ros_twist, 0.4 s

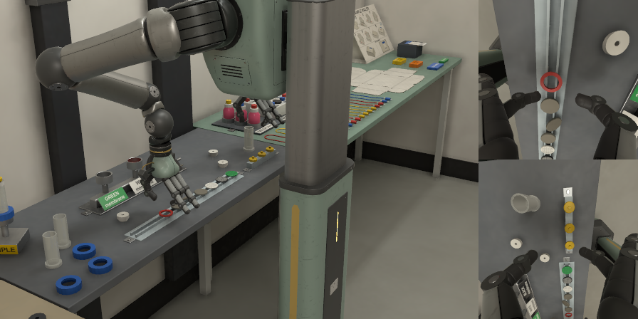R 310 -375 143, 0 0 -100, -100 0 0, 65, tips 0 -42 141, 23 102 130, 0 41 142, -23 102 130. L 303 110 43, 0 0 -100, 100 0 0, 50, tips 0 35 130, 23 -101 131, 0 -33 132, -23 -98 133. Base. Camera -738 1305 806, 51 -77 -38, -84 -55 -1

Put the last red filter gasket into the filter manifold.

right_twist: {linear: {x: 0.000, y: 0.000, z: 0.000}, angular: {x: 0.00, y: 0.00, z: 0.00}}
right_gripper: {position: 0.066}
right_thumb: {thumb_x: 0.000, thumb_y: 0.000, thumb_z: 0.000}
right_index: {index_x: 0.000, index_y: 0.000, index_z: 0.000}
right_middle: {middle_x: 0.000, middle_y: 0.000, middle_z: 0.000}
right_ring: {ring_x: 0.000, ring_y: 0.000, ring_z: 0.000}
left_twist: {linear: {x: -0.032, y: 0.017, z: -0.051}, angular: {x: 0.00, y: 0.00, z: 0.00}}
left_gripper: {position: 0.050}
left_thumb: {thumb_x: 0.000, thumb_y: 0.000, thumb_z: 0.000}
left_index: {index_x: 0.000, index_y: 0.000, index_z: 0.000}
left_middle: {middle_x: 0.000, middle_y: 0.000, middle_z: 0.000}
left_ring: {ring_x: 0.000, ring_y: 0.000, ring_z: 0.000}
cmd_vel: {linear: {x: 0.000, y: 0.000}, angular: {z: 0.000}}
